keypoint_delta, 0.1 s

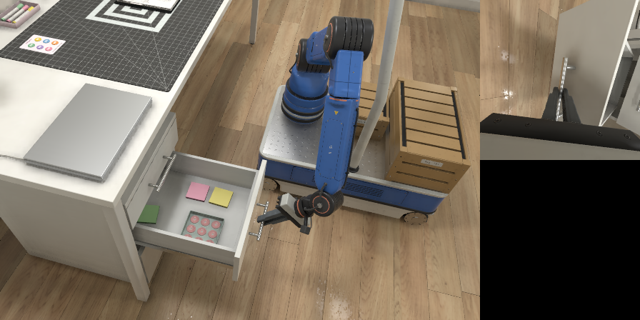R 143 1193 746, -67 73 16, -70 -69 18, 12. Camera 1247, 4 76 65, 100 -5 0

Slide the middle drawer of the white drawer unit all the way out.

R543498491502498500517516497
